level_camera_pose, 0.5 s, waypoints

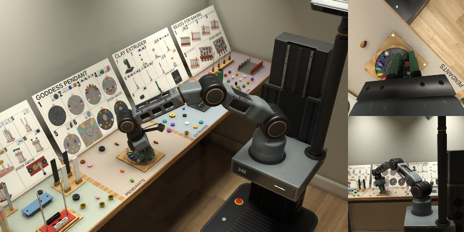R -103 1047 1294, 42 90 11, 26 0 -96, 17. Base. Camera 1879, 0 56 83, 100 0 0
R474762573542590511526500404017 B500500500

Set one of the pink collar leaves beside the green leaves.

R475763573541590511526500403016
